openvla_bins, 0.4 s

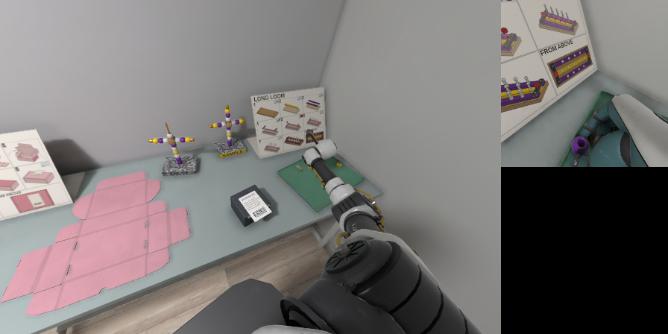R 318 -56 927, -33 38 86, 75 -44 49, 11, tips 15 28 125, 15 65 126, 6 44 74, -10 40 66, -22 39 60. Base. Head -35 41. Camera 628, 4 -71 -70

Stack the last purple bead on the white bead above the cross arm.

85 102 94 128 117 117 0 128 130 127 128 126 127 128 128 124 128 128 125 129 128 125 128 128 128 128 128
